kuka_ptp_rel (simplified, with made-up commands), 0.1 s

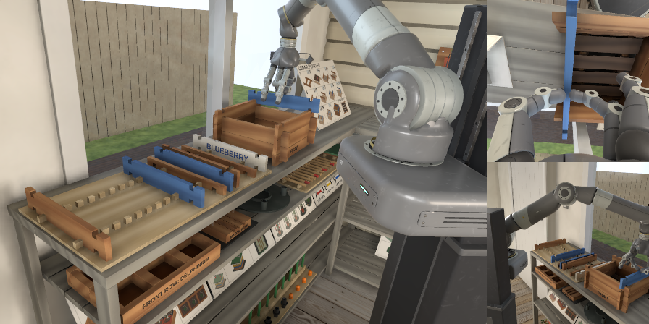R joints 72 51 -18 59 -11 86 -166, 176 -698 181, 0 0 -100, 59 81 0, 5, tips 0 -16 158, 30 96 175, 0 13 161, -30 96 175. Torso joints 790. Base. Camera 434 618 448, -9 -92 -39, -100 7 6

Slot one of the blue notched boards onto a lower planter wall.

PTP_REL {A1 -0.15, A2 -0.20, A3 0.01, A4 0.52, A5 0.12, A6 -0.39, A7 0.20}
GRIP(0.0)
